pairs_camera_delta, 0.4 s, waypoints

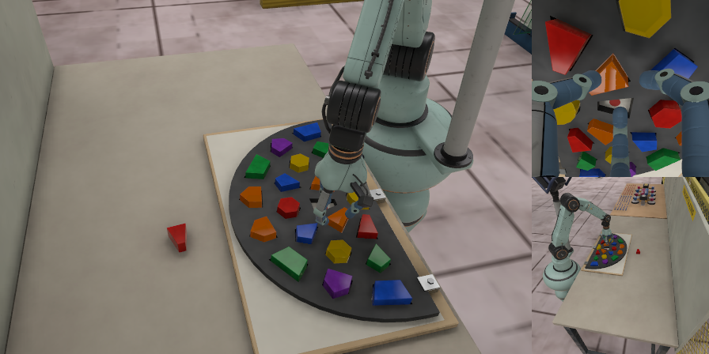R 137 66 918, -2 72 69, -98 -14 11, 46, tips 0 -31 146, 27 16 146, -27 15 147. Base. Camera 742, 2 -73 -69

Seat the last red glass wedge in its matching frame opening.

position x=-152 y=-4 z=-22 rotation rx=-0.5 ry=+0.0 rz=+0.2 grip=+1 thumb thumb_x=+0 thumb_y=-1 thumb_z=+0 index index_x=+0 index_y=+0 index_z=+0 middle middle_x=+0 middle_y=+0 middle_z=+0 | base forward=+0 left=+0 turn_left=+0.0
